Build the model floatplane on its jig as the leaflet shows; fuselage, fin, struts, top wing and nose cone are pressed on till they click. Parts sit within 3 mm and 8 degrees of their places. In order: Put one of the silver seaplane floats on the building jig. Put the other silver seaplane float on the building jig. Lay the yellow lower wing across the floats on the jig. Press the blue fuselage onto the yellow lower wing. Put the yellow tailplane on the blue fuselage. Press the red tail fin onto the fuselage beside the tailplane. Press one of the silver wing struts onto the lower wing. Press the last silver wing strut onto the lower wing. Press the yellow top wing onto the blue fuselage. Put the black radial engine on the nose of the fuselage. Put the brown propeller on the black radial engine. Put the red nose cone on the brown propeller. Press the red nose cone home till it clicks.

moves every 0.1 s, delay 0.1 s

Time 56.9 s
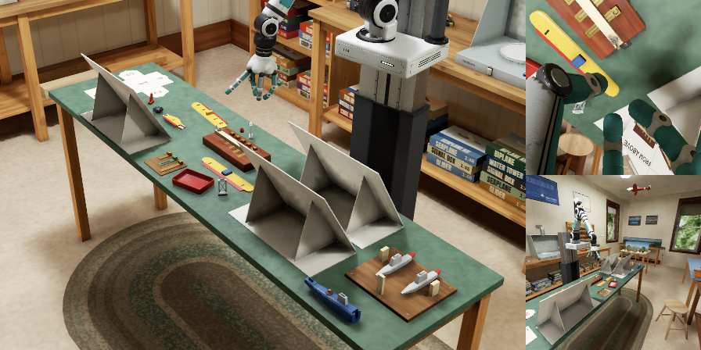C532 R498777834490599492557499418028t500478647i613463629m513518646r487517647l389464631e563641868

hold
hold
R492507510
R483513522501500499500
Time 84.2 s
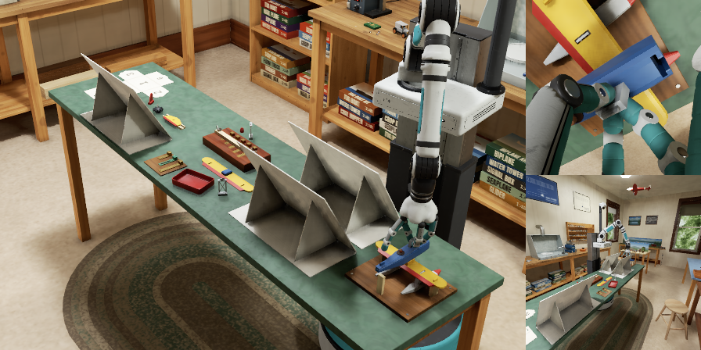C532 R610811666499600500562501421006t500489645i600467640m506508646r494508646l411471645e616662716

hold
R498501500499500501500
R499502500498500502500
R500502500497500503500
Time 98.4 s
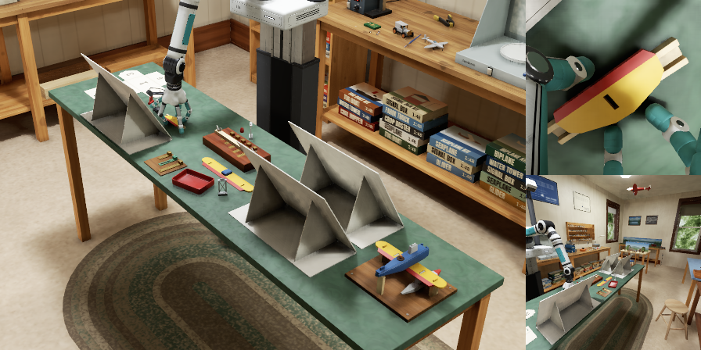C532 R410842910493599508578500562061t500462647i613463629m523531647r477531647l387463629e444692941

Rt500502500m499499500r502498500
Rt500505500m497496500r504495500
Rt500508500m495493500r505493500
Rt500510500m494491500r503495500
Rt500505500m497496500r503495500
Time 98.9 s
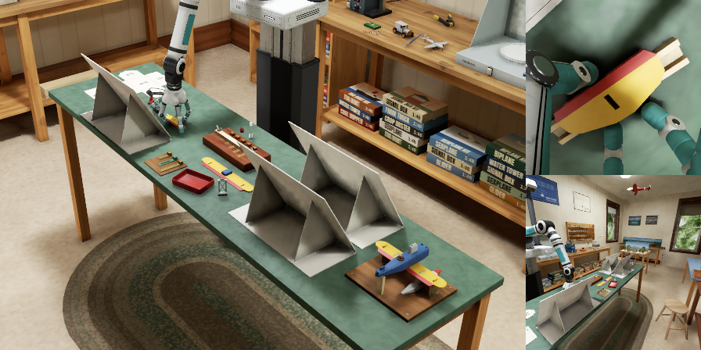C532 R410842910493599508578500562048t500468647i613463629m519526647r481526647l387463629e444692941

Rm497496500r503496500
Rt500505498i499500501m497497498r503496498l501500501
Rt500510495i496501504m495493496r505493496l505502504
Rt500514493i494502505m493491494r507490494l506502505
Ri493502506m494491495l506502505
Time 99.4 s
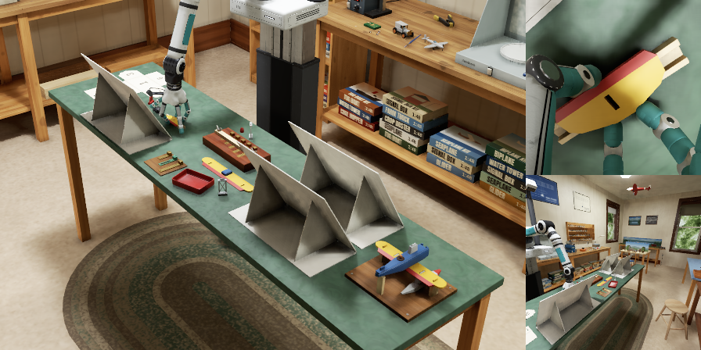C532 R410842910493599508578500562042t500471647i612464630m517523647r483523647l389464630e444692941

Rt500513494i494502505m494490496l506502505
Ri494502505l506502505
Ri494502505m495490496l506502504
R499500500i494502504l506502504
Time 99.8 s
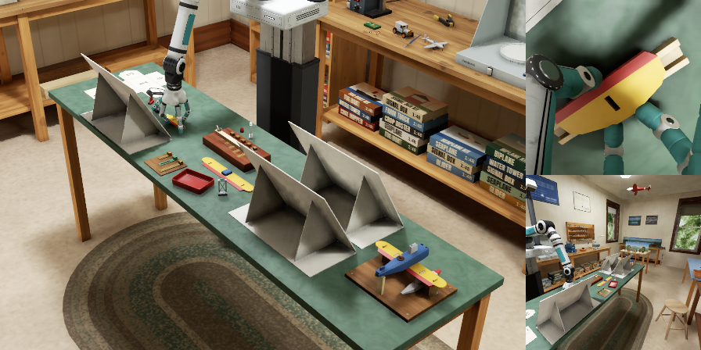C532 R410842910493599508578500562041t500471646i604466637m517523646r484523646l396466636e444692941

R499493499i497501502l506502504
R500486497l507502504
R502484495r505490496l507502504
R505484493l507502504
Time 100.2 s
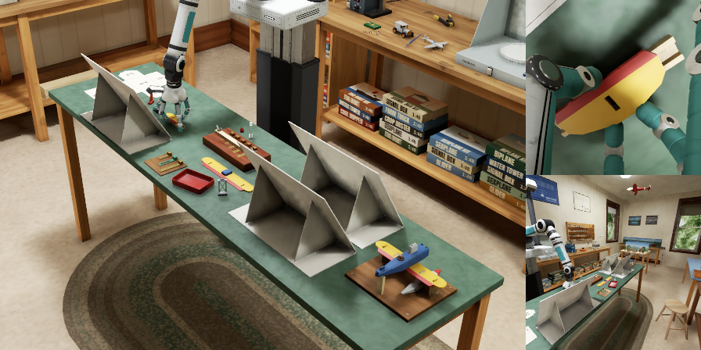C532 R410838910493599508578501562041t500471646i597468642m517523646r484523646l403469641e445689941

R510481488
R516477484
R522471479
R525467476
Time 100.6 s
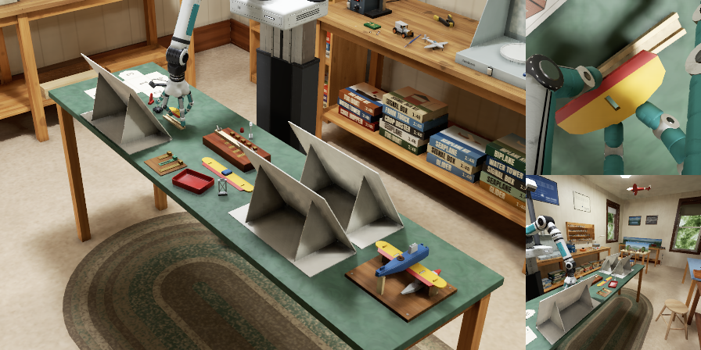C532 R415829905493599508578501562041t500471646i597468642m517523646r484523646l410471645e450682941

R527466474
R528467474
R528467474
R528467473
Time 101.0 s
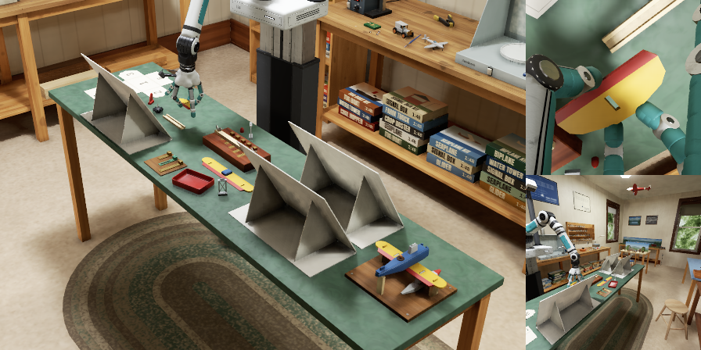C532 R427814895492599508578501562041t500471646i597468642m517523646r484523646l410471645e461672940

R528467473
R528468473r505489495l501500500
R528468474
R528468474
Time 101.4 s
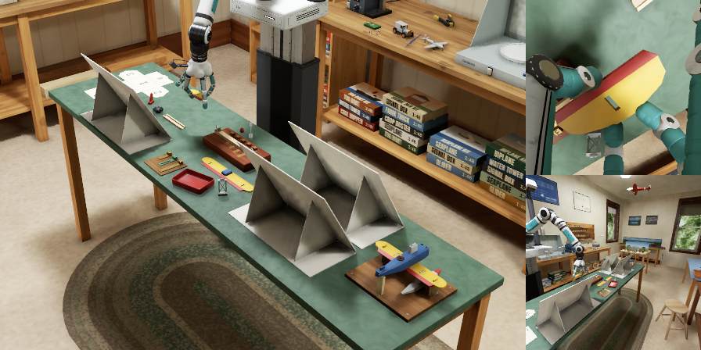C532 R440799883493599508578501562041t500471646i597468642m517523646r483523646l411471645e471664941

R528468473
R528469474
R525472476
R522475478
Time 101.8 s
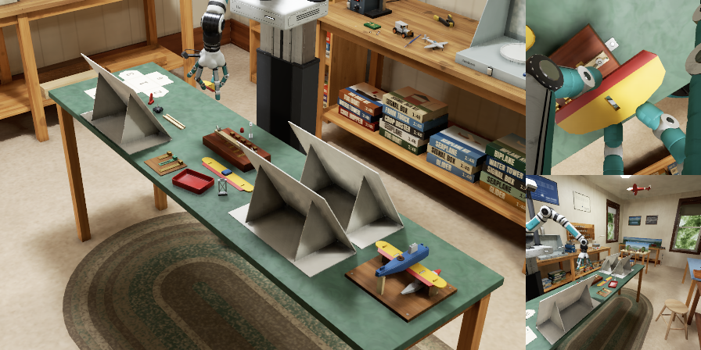C532 R453784872493599508578501562041t500471646i597468642m517523646r483523646l411471645e479660941

R518480482
R513485487m495489495
R506492493
R501498497
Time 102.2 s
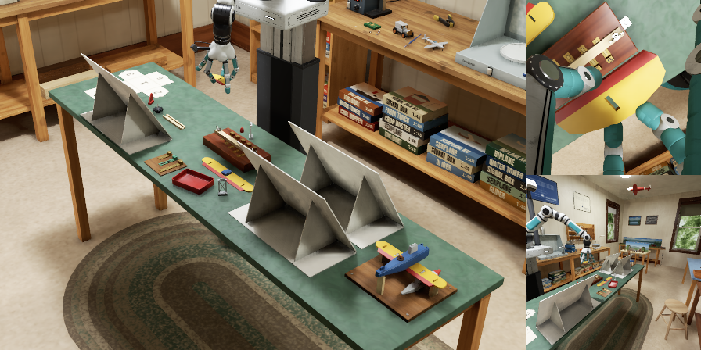C532 R462775865493599508578500562041t500471646i597468642m517523646r483523646l411471645e484659941

hold
hold
hold
B501503500
B502507500
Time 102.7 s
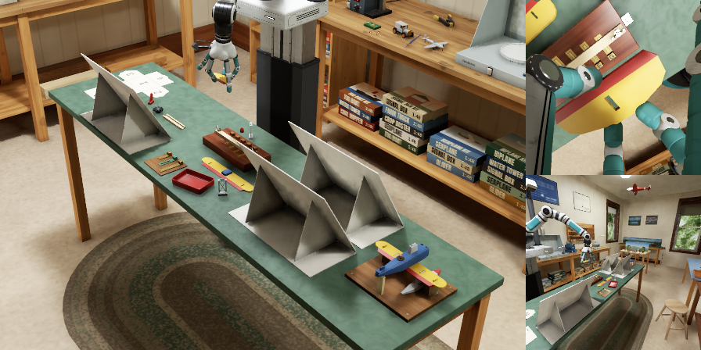C532 R463774864493599508578500562041t500471646i597468642m517523646r483523646l411471645e484659941

B504512500
B506517500
B508523500
B509528500
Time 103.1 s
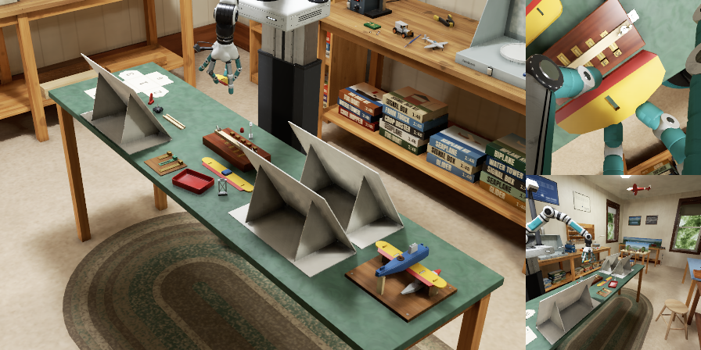C532 R465774860493599508578500562041t500471646i597468642m517523646r483523646l411471645e487659936

B510532500
Rm496489496r504489496 B512536500
B513541500
B514545500
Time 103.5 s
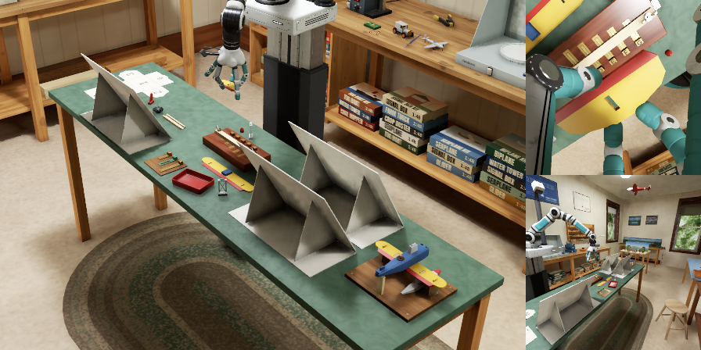C532 R472774847493599508578500562041t500471646i597468642m517523646r483523646l411471645e494659924

B516549500
B518553501
B518556501
B519559500
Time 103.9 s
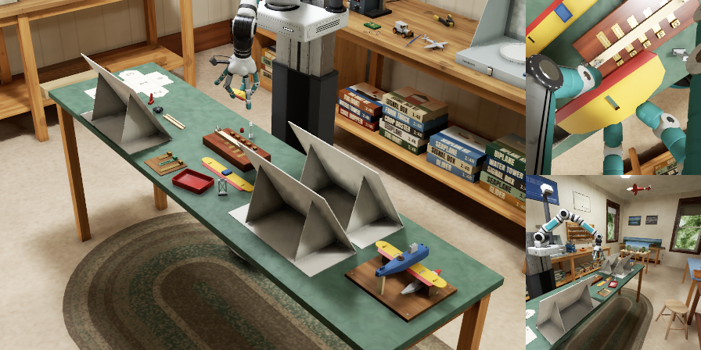C532 R482774828493599508578500562041t500471646i597468642m517523646r483523647l411471645e504659904

B520562500
B521564500
B521566500
B522568500
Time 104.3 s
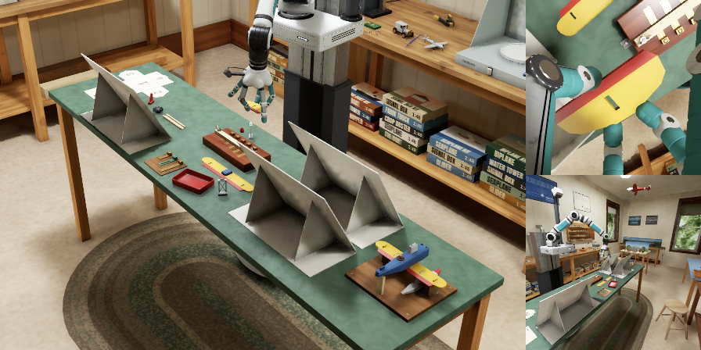C532 R496774803493599508578500562041t500471646i597468642m517523646r483523647l411471645e518659879

B523569500
B523570501
B523570501
B523571500
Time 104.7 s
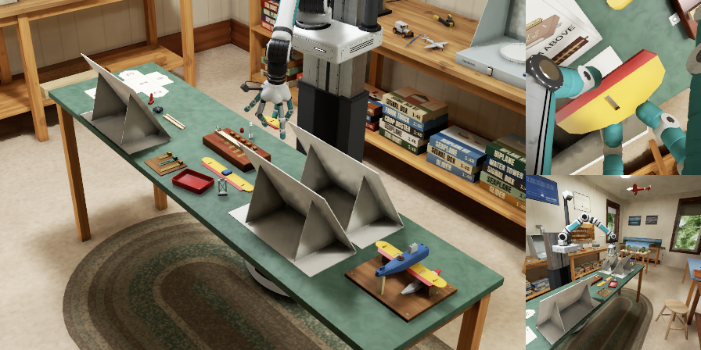C532 R511774775493599508578500562041t500471646i597468642m517523646r483523647l411471645e533659852

B523571500
B522570500
B522569500
B522568500
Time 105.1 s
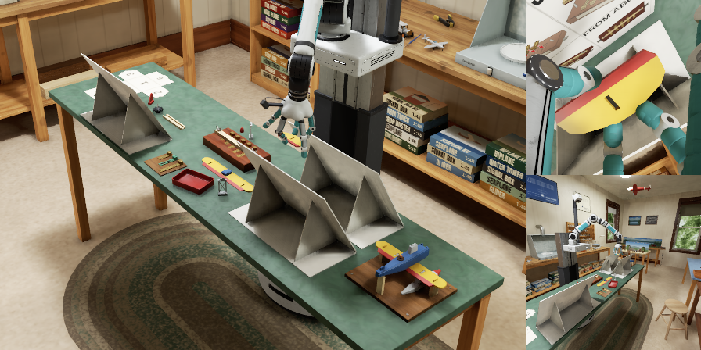C532 R527774746493599508578500563041t500471646i597468642m517523646r483523647l411471645e548659823

B522566500
B521564501
B520561501
B519559500
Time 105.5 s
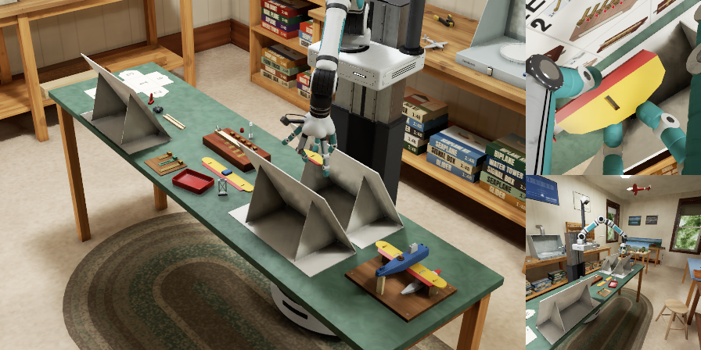C532 R541774720493599508578500563041t500471646i597468642m517523646r483523647l411471645e563659796

B518556500
B517553500
B516549500
B515545500
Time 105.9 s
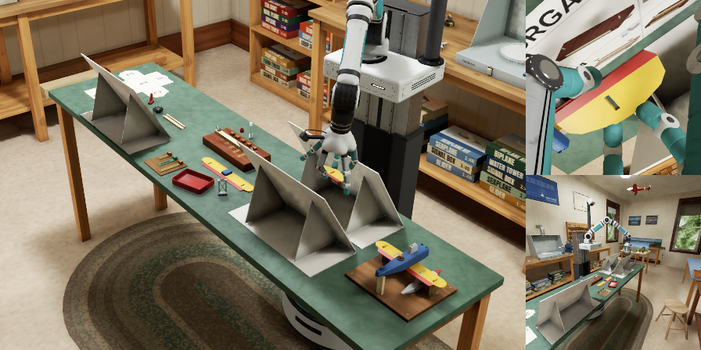C532 R554774697493599508578500563041t500471646i597468642m517523646r483523647l411471645e575659774

B513541500
B512536500
B511532500
B509527500
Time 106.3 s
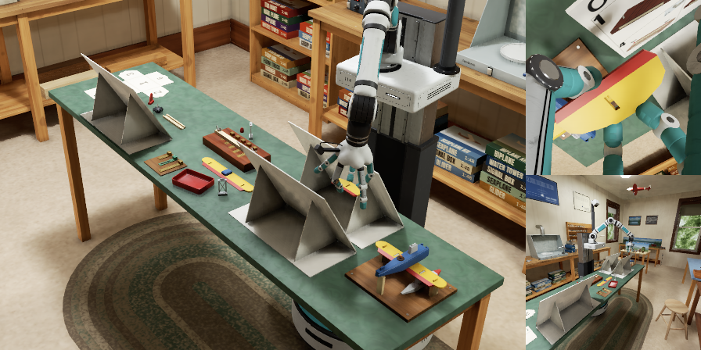C532 R563774680493599508578500563041t500471646i597468642m517523646r483523647l411471645e585659757

B507523500
B505518500
B504512500
B503507500
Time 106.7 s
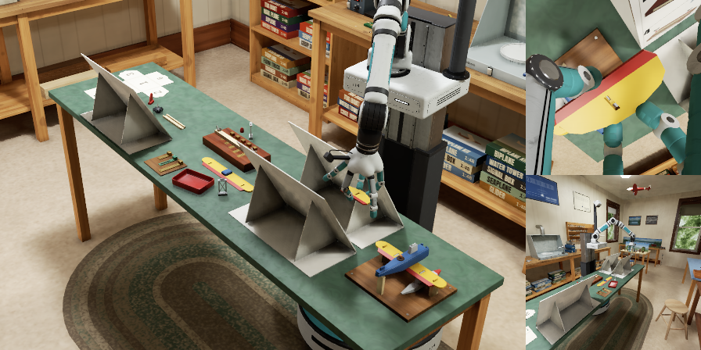C532 R568774671493599508578500563041t500471646i597468642m517523646r483523647l411471645e590659748

hold
hold
hold
hold
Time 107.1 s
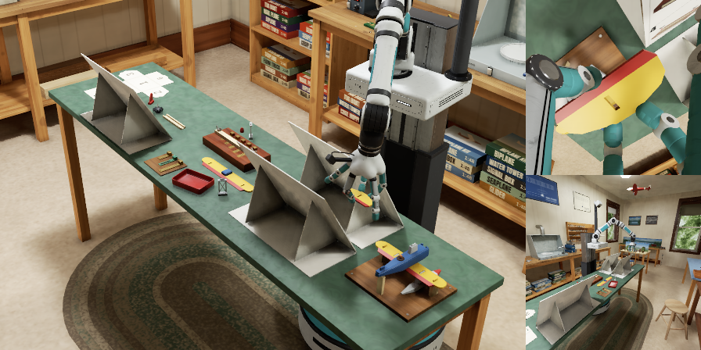C532 R569774669493599508578500563041t500471646i598468642m517523646r483523647l411471645e591659746

hold
hold
hold
R505512492
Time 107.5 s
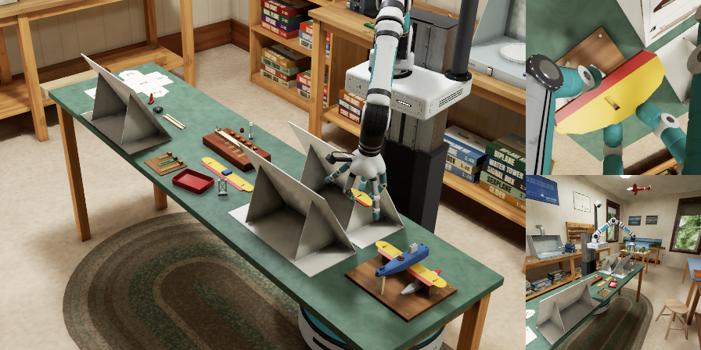C532 R569774669493599508578500563041t500471646i598468642m517523646r483523647l411471645e591659746

R512524484
R518533477
R519537473
R520540472
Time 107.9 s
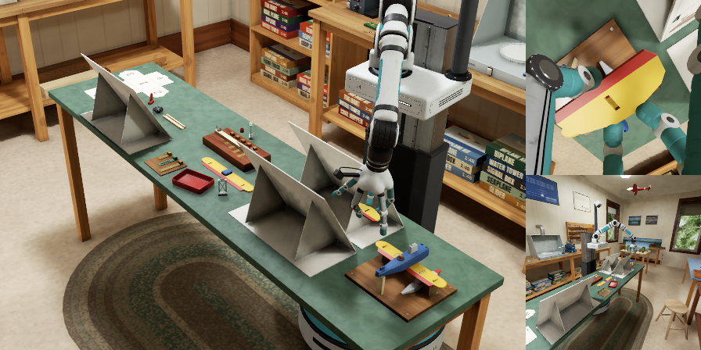C532 R575784662493599509578500563041t500471646i598468642m517523646r483523647l411471645e592666740

R519541473
R517538476
R514534479
R509530485
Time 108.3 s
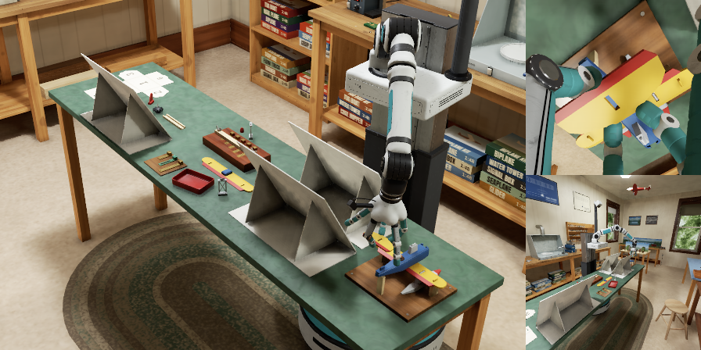C532 R584801651493599509578500563041t500471646i598468642m517523646r483523647l411471645e596683729

R505527491
R501524495
R499522498
R498514499
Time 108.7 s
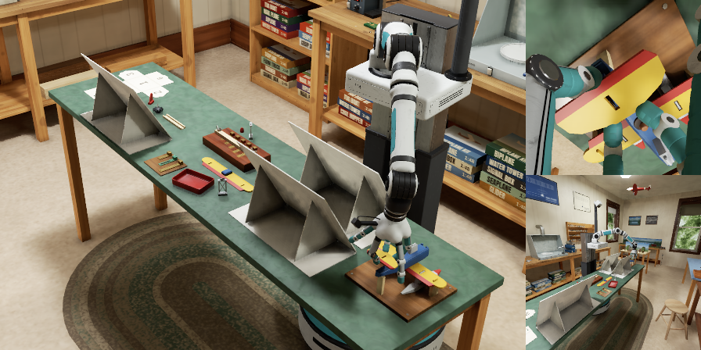C532 R586812648493599509578500563041t500471646i598468642m517523646r483523647l411471645e597694725

R499506499
hold
hold
R497505498500501499500
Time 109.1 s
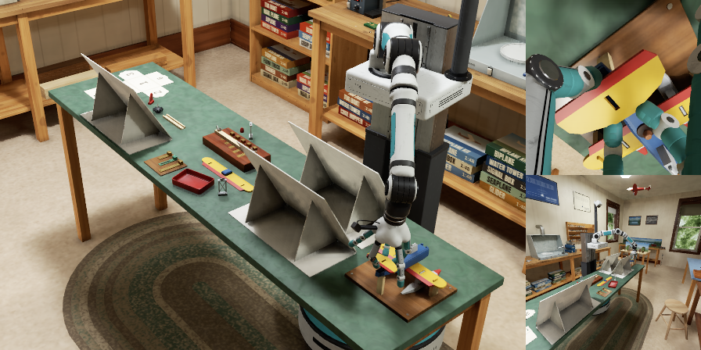C532 R586814647493599508578500563041t500471646i598468642m517523646r483523647l411471645e597697725

R497509498
Rt500513495m495489495
R498503499
hold
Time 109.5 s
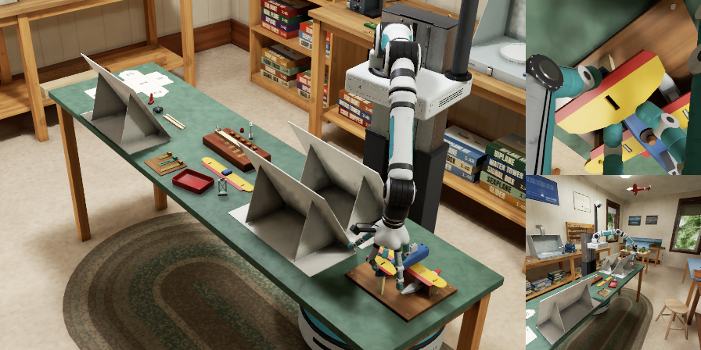C532 R586816647494599508579500562041t500471646i598468641m517522646r483523647l411471645e597698724

hold
hold
R499503499499500500500
R499505499498500501500
R499506499
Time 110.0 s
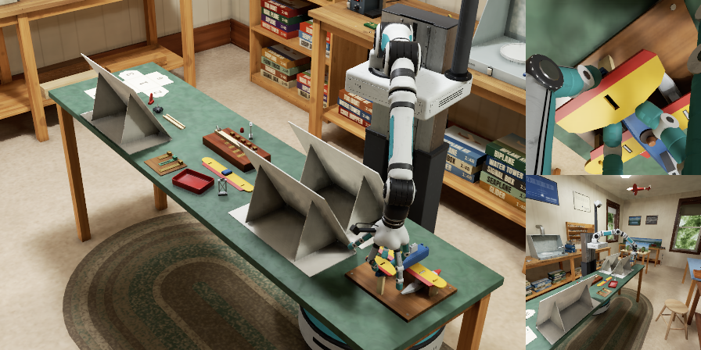C532 R586816647494600508579500562041t500470647i598468641m517522646r483522646l411471645e597698724

R499507499
R499507499
R499507499
R499506499
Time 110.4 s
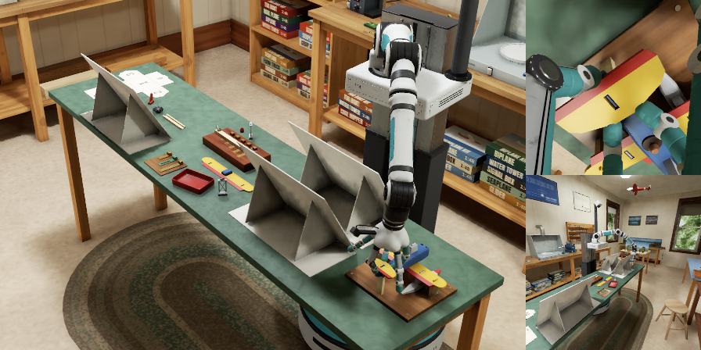C532 R586819647493600507579501562041t500470647i598468641m517522646r483522647l411471645e597699724

R498506499
hold
hold
hold
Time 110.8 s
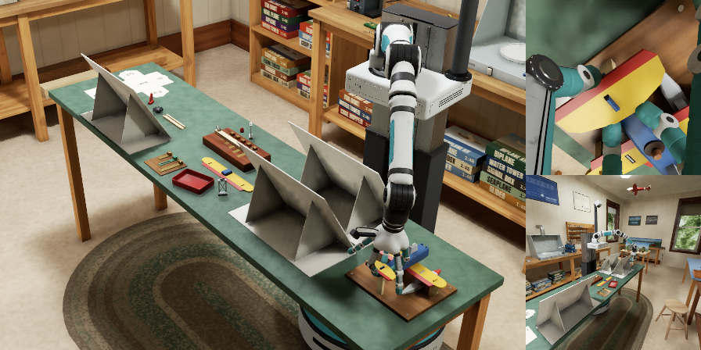C532 R586820647493600507579501562041t500470647i598468641m517522646r482522646l411471645e597700724

Rt500507497i501500499m498495498r503495498
Rt500501500i501500500m500499500r501500500
R499501499t500499500m500501500r500501500
R499500499m501501500r499501500
Rt500499500
R498500499i499500501m501501500r499501500
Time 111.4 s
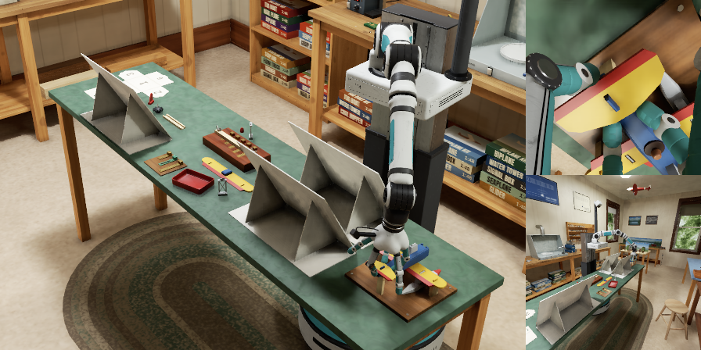C532 R586820647493600507579501562045t500468647i598468641m518524646r482523647l411471645e597700724

R498500499t500495500i500500501m503504500r497504500l498500499
R499498499t500493499i507497495m504506500r496507500l488496493
R499492499t500495499i511497492m504506500l487496492
R499485499i508497493l487496492
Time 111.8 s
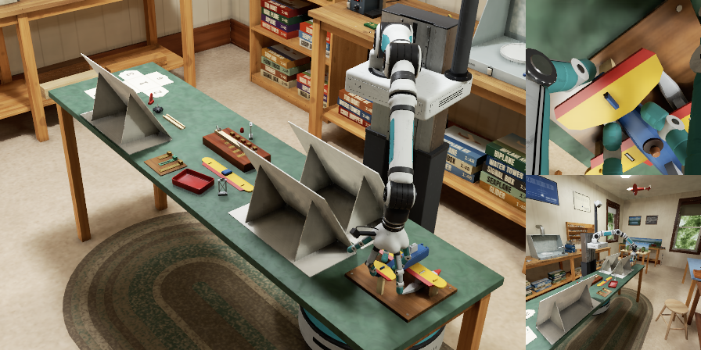C532 R586819647493600507579501562056t500463647i601467639m521528646r479528647l405469642e597700724

R498479500l489497492
R498478500i504499497l491497494
R498486499l493498495
Rl495498496
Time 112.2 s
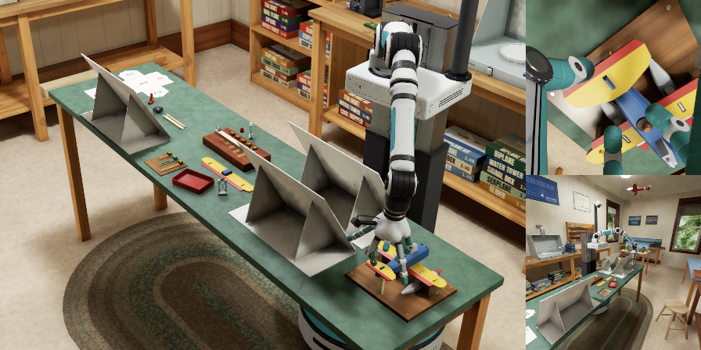C532 R586810647493600506579502562060t500462646i605466636m523531646r477530647l391465633e597693726

Ri504499497l497499497
Ri504499497
Ri503499497r500501500
Rt500492503m504506503r496506502
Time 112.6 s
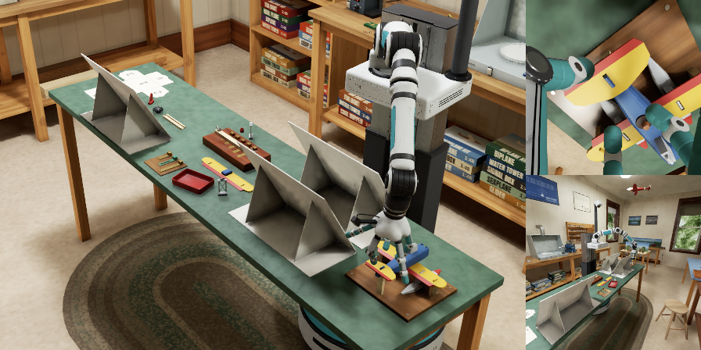C532 R586809647493600507579502562060t500462646i610465632m523531646r477530647l389464631e597692726

Rt500476505i503499497m514520505r486520504
Rt500461503m521530503r476533502
R499501499t500461498m525535497r476534498
Rt500472495m518525495r482524495
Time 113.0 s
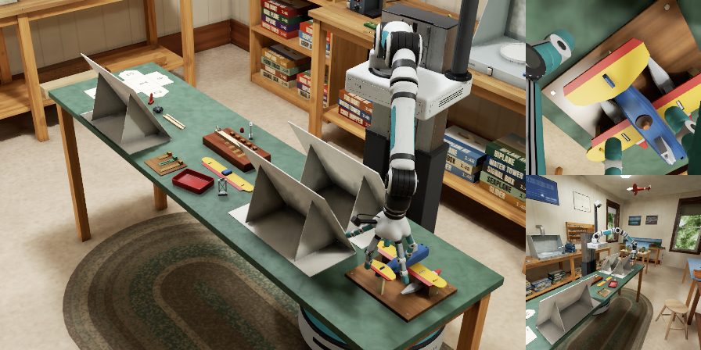C532 R586809647493600507579501562119t500431651i610465632m539553652r460555651l389464631e597692726

Rt500485496i504499496
Rt500494498
hold
Ri502499497r500501500
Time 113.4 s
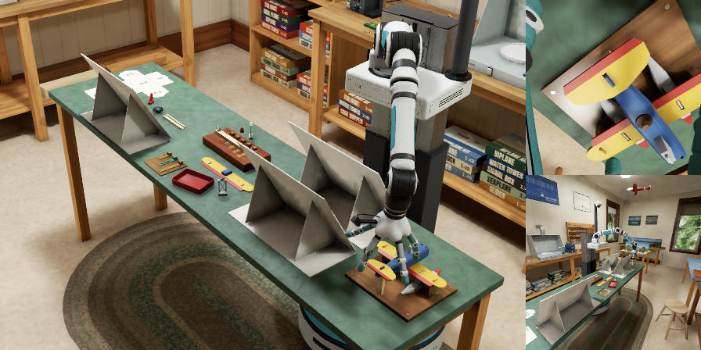C532 R586809647493600507579501562158t500410647i610465632m552572647r447572647l389464631e597692726

R498500501500501500500t500506500m499499500r502499500
R496492507500505500500t500510500m497496500r504496500
R492481514499510500500t500512500m495493500r505493500
R488472523498515501500t500510500m494492500r506492500
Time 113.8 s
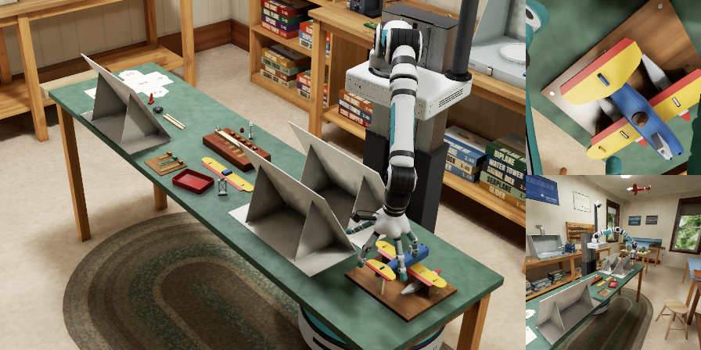C532 R585807649493600507582502558153t500418647i608465633m550569647r450569647l389464631e597690727

R485468531498519501500t500507500m494492500r506491500
R481466538498522501500t500505500m494492500r506491500
R478466543498525502500t500504500m494491500r506491500
R475470546498527502500t500505500m494491500r506491500
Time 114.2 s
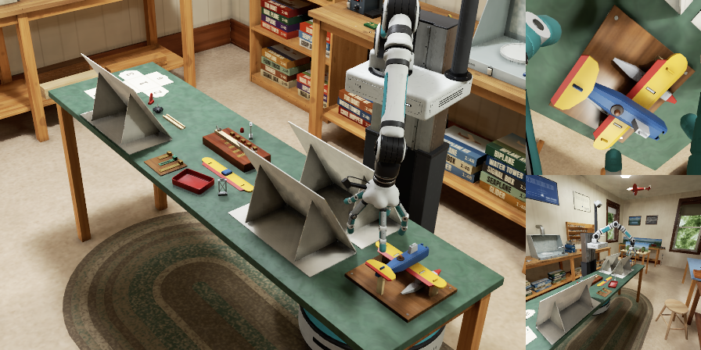C532 R579792664493600505595505531129t500428647i608465633m543559647r457558647l389464631e594671736

R474474548498528501500t500506500m494491500r507491500
R472479550498528501500t500507500m494491500r507491500
R470482551498528501500t500507500m493491500r507491500
R469487552499528501500t500507500m493491500r507491500
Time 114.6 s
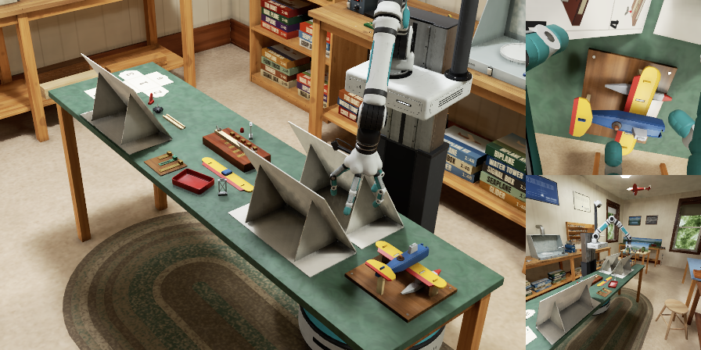C532 R568781685493600503599508489107t500435647i608465633m535548647r465548647l389464631e590653752

R468490552499529501500t500508500m493491500r507490500
R468494552498529501500t500508500m493491499r507490498
R467496552498528501500t500508500m493490495r507490494
R467499552498527501500t500509500m493490491r507491490
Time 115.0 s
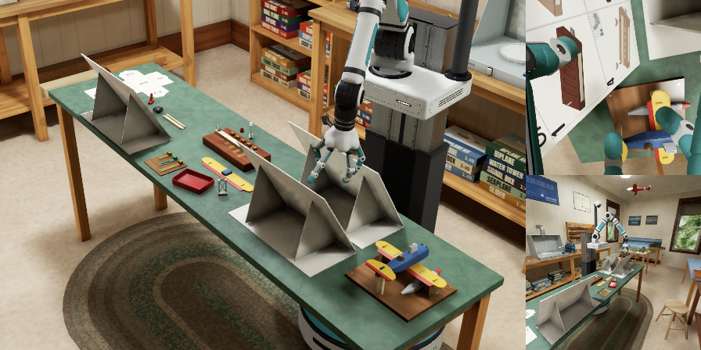C532 R554776708493600502585507448082t500445647i608465633m527538646r474536646l389464631e587643767

R467502551498527501500t500510500m494491489r506491488
R468504549498526501500t500511496m494492491r506492492
R470505546498525501500t500511492m494492494r506492496
R473506540499521501500t500511488m494492497r506491498
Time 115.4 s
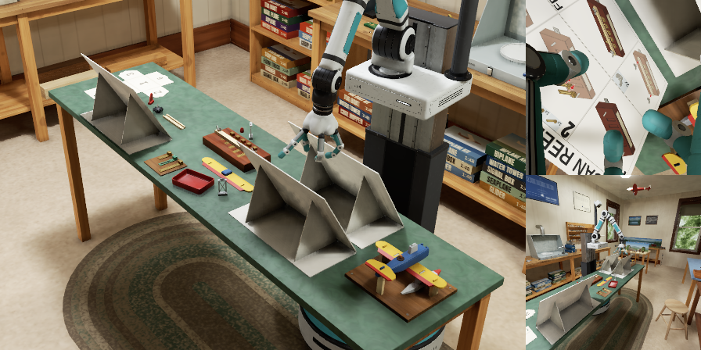C532 R541777731493600501557505418054t500458645i608465633m519526635r482525634l389464631e583638779

R477506533499518500500t500510490m495492499r506492499
R481506526499514500500t500510494m496495500r503495500
R485505520500511501500t500509498m497496500r503496500
R492504511t500507499m497496500r502497500
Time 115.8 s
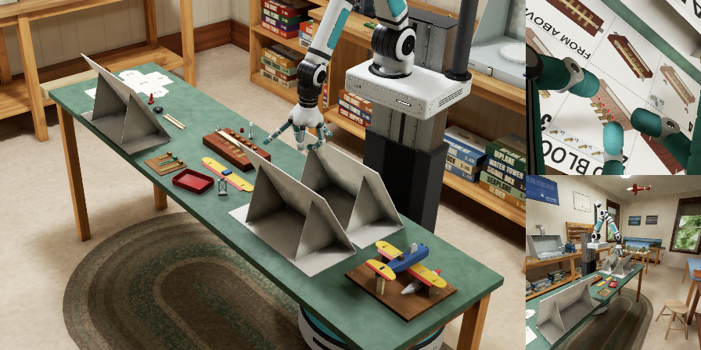C532 R532779744493600500535502406032t500471633i608465633m513518633r488517633l389464631e579637785

R496502503t500505499
R498501499500500500500t500505500
R499501499t500505500r501499500
Rt500505500
